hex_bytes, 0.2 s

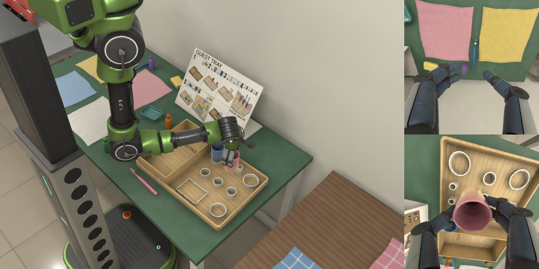R 121 1154 984, 0 100 0, -43 0 -90, 49, tips 0 -33 145, 12 33 147, -12 33 147. L -378 1030 1723, 0 100 0, -66 0 75, 40, tips 0 29 146, 12 -28 146, -12 -28 146. Base. Camera 1312, 0 72 69, 100 0 0

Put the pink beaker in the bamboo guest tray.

99B75685180880B8E0BB0800800800800800800800800800800800800800800800AF6800800800800800800800800800800800800
